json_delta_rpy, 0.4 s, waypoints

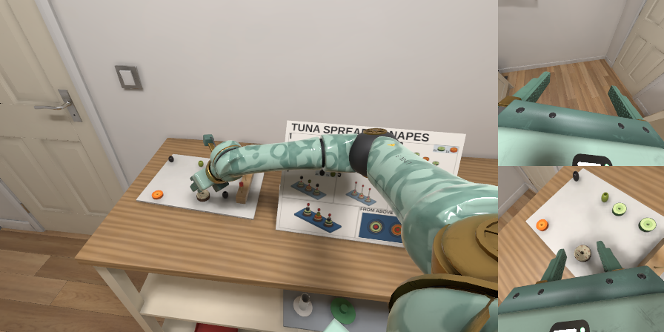R 611 -267 78, 67 5 -74, 9 -100 1, 58. L 281 573 324, 82 39 -43, 37 -92 -12, 110. Base. Head -38 38. Camera 123 -54 539, 62 -49 -61, -62 -78 0

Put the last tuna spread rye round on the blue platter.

{"right": {"position": {"x": -2.6, "y": 3.1, "z": -13.2}, "rotation": {"roll": 0.0, "pitch": 0.0, "yaw": 0.1}}, "left": {"position": {"x": -0.2, "y": -0.3, "z": -0.1}, "rotation": {"roll": 0.0, "pitch": -0.1, "yaw": 0.0}}, "base": {"forward": -0.4, "left": -0.2, "turn_left": 0.0}}
